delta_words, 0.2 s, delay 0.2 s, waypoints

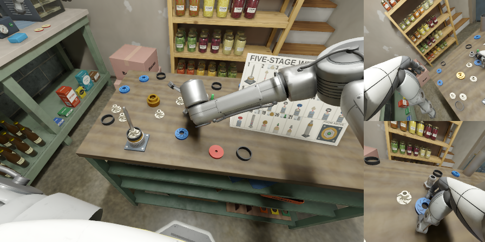R 40 502 511, -25 95 19, 61 0 79, 29, tips 14 18 125, 17 81 124, 7 47 75, -11 44 67. L -325 96 457, 0 100 0, -28 0 -96, 104, tips 9 10 133, 25 -112 135, 6 -113 135, -11 -113 131. Base. Camera 509, 0 76 65, 100 0 0

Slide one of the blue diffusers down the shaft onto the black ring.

R left 10 up 40 near 10 tipaway 0 close 15t501511497i502489497m500500494r500502494 L away 1 tipaway 0
